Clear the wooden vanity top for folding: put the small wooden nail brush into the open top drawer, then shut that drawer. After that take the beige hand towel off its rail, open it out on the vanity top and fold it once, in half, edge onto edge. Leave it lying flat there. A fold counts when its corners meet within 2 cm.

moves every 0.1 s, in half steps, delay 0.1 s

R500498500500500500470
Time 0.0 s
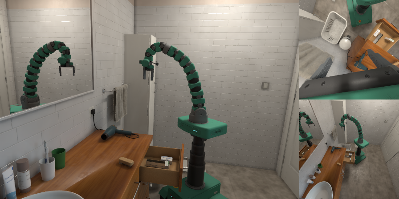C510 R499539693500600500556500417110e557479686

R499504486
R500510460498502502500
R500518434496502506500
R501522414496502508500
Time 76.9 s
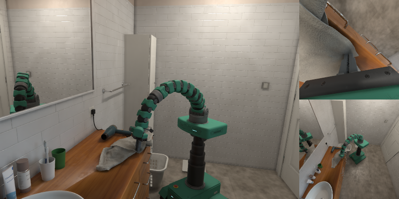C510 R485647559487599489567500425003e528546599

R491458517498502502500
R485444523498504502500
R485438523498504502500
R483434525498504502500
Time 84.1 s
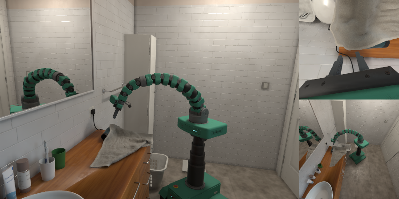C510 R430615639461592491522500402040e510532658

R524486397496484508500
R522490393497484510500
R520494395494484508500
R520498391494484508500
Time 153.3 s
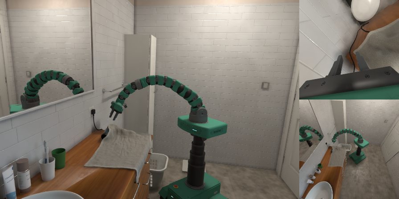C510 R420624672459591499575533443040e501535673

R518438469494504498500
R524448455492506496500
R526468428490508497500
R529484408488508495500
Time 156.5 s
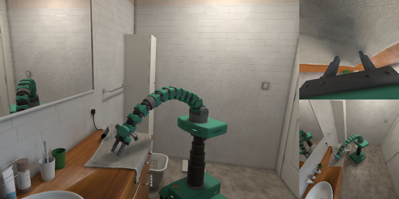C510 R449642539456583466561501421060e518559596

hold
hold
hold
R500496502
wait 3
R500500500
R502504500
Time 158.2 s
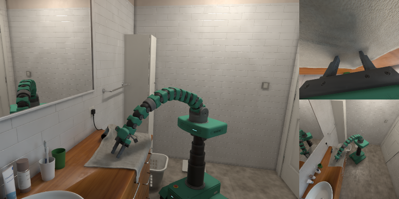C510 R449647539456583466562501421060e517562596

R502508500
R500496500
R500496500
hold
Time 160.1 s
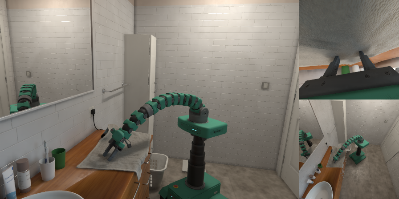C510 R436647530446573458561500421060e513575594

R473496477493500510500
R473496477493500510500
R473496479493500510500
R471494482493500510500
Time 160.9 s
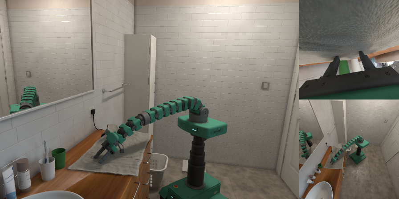C510 R424647521437561452561500421060e510593592

hold
hold
hold
hold
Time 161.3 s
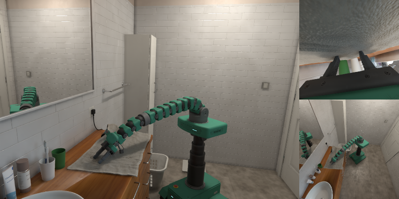C510 R424646521437560451561500421060e510593593

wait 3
R508480508
R515462517500498500540
R523454527502496496500
R524460535504496494500
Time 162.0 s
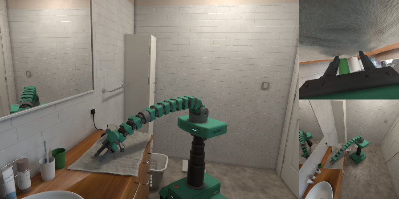C510 R426641524437560450562500422060e510580595

R531468550509494489500
R538482570513490485500
R541488582515488483500
R543494586517488481500
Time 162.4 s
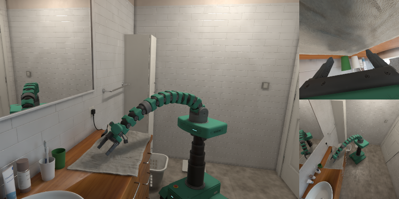C510 R433636537444568452566501425100e511565606

R545494588517488479500
R543494586515488479500
R540498578515488481500
R536506566513490483500
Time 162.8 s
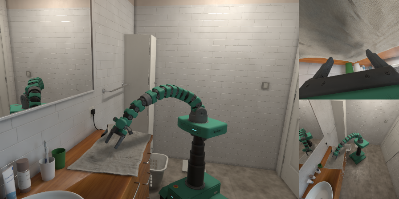C510 R441636555455579457571501429100e513557616

R529514551509492487500
R520522537506494492500
R515530525504496494500
R513526521504498496500
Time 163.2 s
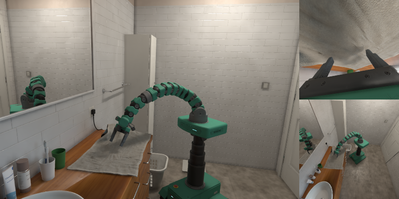C510 R446640567465585461575500433100e513556623

R509516514
hold
R502498500500500498500
hold
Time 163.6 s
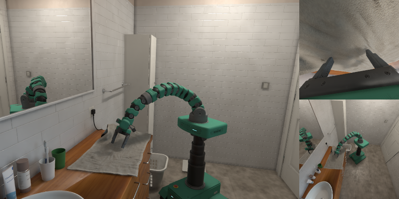C510 R448644570466586462575500434100e513557624

R502498500
R502502500
R502506500
R502508502
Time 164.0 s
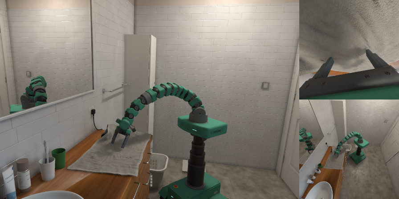C510 R448644569467586462575500434100e513558624

R502506502
R500506502
R500506500
R500506500
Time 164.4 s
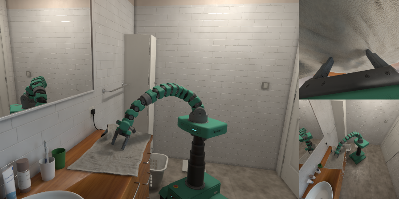C510 R448646570467586462575500434100e513559624

R500506500
R500506502
R502506502
R500496500
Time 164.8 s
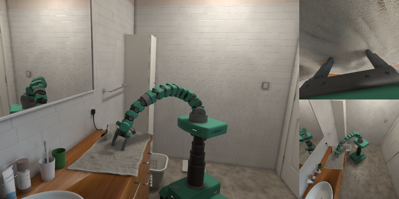C510 R448648570466586462575500434100e512560623

hold
hold
hold
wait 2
R500498496
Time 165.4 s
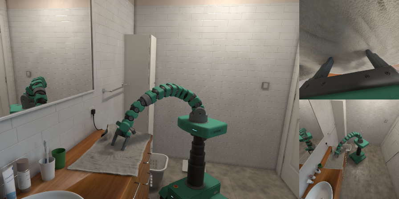C510 R448648569467586462575500434100e512560623

R499500484498500502500
R499502474
R496502472498500502500
R496502470496500502500
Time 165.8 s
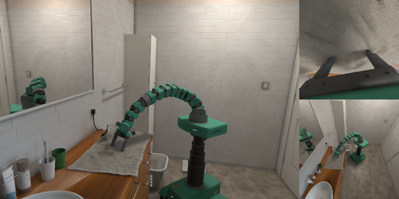C510 R447648566466586461575500434100e512560622

R496502470496500502500
R496502468496500502500
R496502468496500502500
R496504470
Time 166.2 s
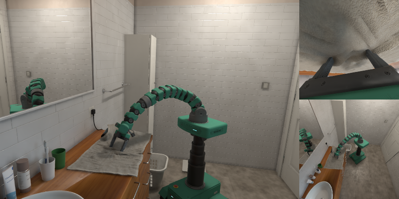C510 R446648559464584459575500434100e511563617

R496504468496500502500
R496502466
R496502468496500502500
R496502468
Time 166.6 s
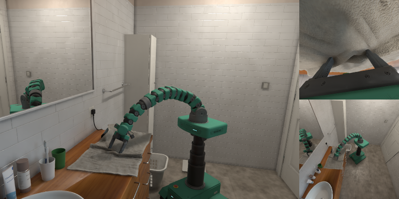C510 R445648552462582458575500434100e510565614

R498502470498498502500
R498502470496498502500
R496504472496500502500
R496504470
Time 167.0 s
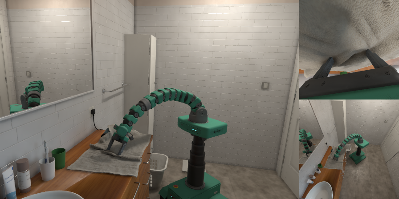C510 R444648546461581456575500434100e510567610

R498502468498500502500
R496502468496500502500
R496502470496500502500
R499502476
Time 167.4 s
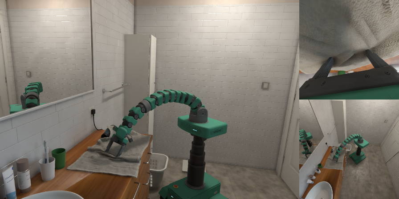C510 R443647540460579454575500434100e509569607

R501502488
hold
hold
hold
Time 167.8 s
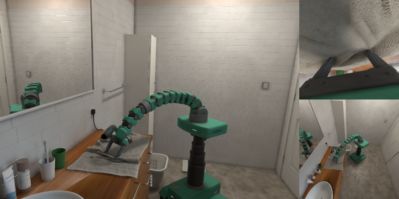C510 R443647538459579454575500434100e509571606

hold
hold
hold
hold
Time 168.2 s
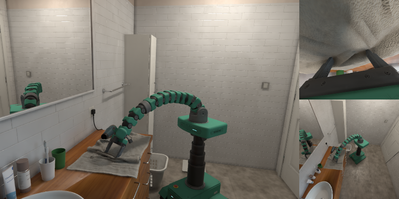C510 R443647538459579454575500434100e509571606

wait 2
R502502504
R503504516
R506504530502500498500
R506504536504500496500
R506504536506500496500
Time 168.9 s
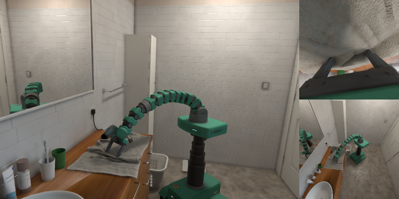C510 R443648541459579454575500434100e510569608

R506504538506500496500
R506504538504500494500
R506504538504500494500
R508504538506500496500
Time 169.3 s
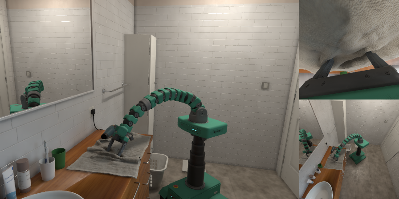C510 R444648549462581456575500434100e510565613

R508504540506500496500
R508504538504500496500
R506504538504500494500
R506502538506500494500
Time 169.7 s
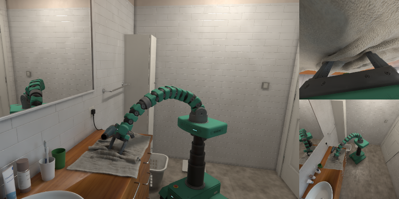C510 R446648556463583458575500434100e511563616

R506502536
R506502536504500496500
R506502538504500494500
R508502536504500496500
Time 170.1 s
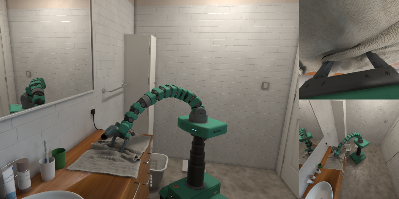C510 R447648564465585461575500434100e511561620

R506502536504500496500
R506502532504500496500
R503502522
R502502508502500498500
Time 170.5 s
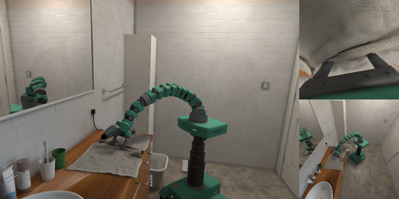C510 R448648571467587463575500434100e512559624

hold
hold
hold
hold
R504476502502500498500
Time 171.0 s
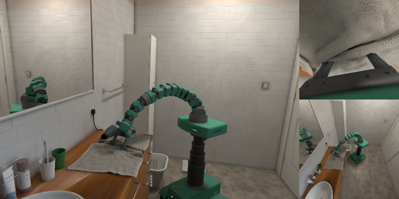C510 R448648572467587463575500434100e512559624

R508456504504500496490
R524446507508500494490
R542450506509502489460
R570462506511504487460
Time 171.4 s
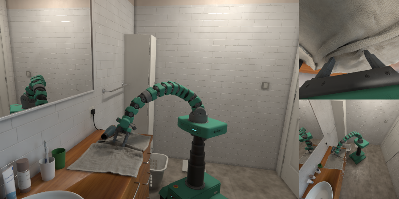C510 R451640573471590467575500434090e516550622

R595478509515504487500
R605490508515504487500
R601498509515504485500
R577512510513502487500
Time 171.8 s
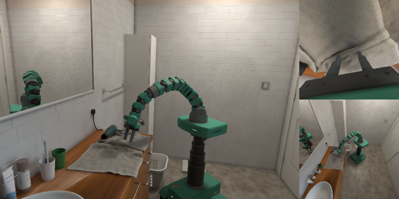C510 R471636575478595476572500431050e532540613

R555530509510500491500
R536538508506500494500
R527534509504500496500
R512520507
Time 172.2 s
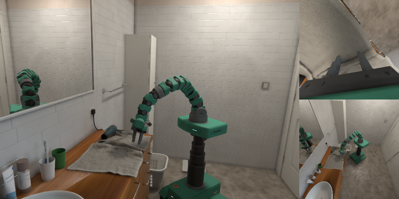C510 R481642576483597482572500431050e536543609

R504504502502500498500
hold
hold
hold
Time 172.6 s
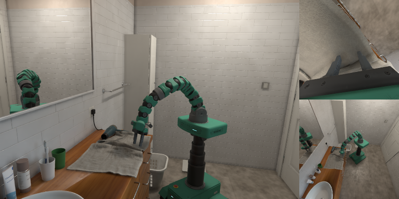C510 R482644577484597483572500430050e536543609

R502502500
R502508500
R502510502
R500508502
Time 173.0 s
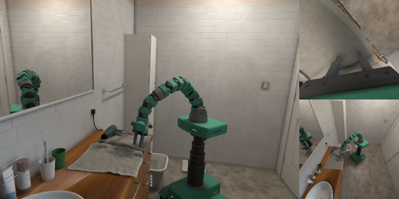C510 R482646577484597483572500430050e535545609

R500506500
R500506500
R502506500
R500506500
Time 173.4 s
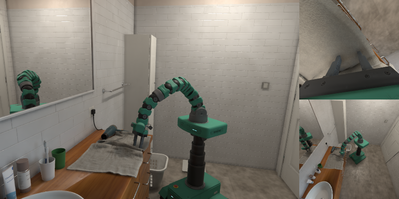C510 R482648577484597483572500430050e535546609

R500506500
R500498500
hold
hold
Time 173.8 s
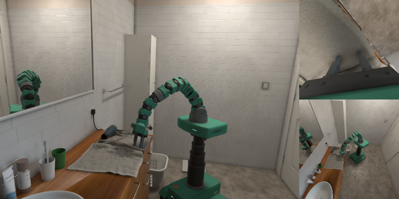C510 R482648577484597483572500431050e535546609

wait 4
R503498510
R505500526
R508500536
R508502538502500498500
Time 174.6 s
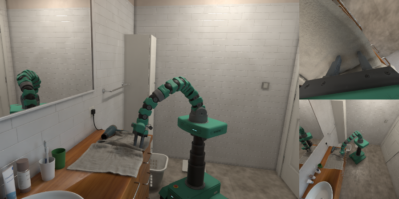C510 R483648580484597483572500431050e536545609

R508502540
R510502540504502498500
R510502540
R508502542
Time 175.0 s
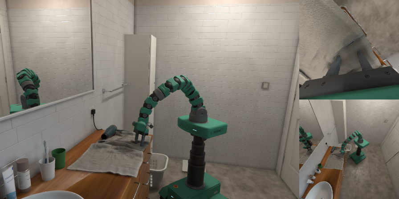C510 R484648587485597484572500430050e537543611

R508502542502500498500
R510502540504500498500
R510502542
R510502542502500498500
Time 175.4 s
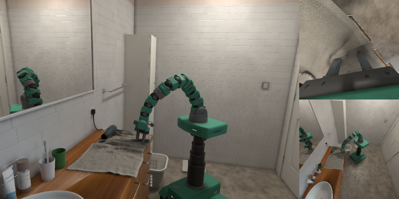C510 R486648597485598485571500430050e537540614

R508502542502500498500
R508502542504500498500
R508502540
R508502538504500498500
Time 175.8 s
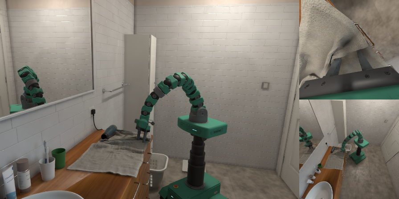C510 R488648604486598486572500430050e536538617

R506502528
R503502514
hold
hold
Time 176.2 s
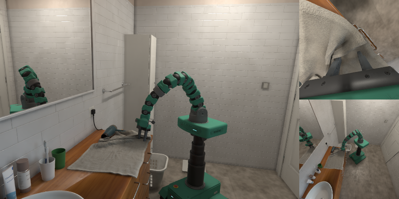C510 R489648609487598487572500430050e536537619

hold
R500476502
R500454502500500500490
R496444502500494500500
R490450503502486500500
